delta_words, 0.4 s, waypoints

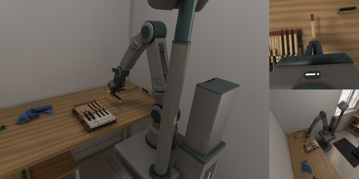R -128 521 1088, -32 85 41, 79 0 61, 11. Base. Camera 649, 2 41 91, 100 -5 0

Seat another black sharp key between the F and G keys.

R left 98 down 5 near 105 tipaway 0 close 11 B500500500
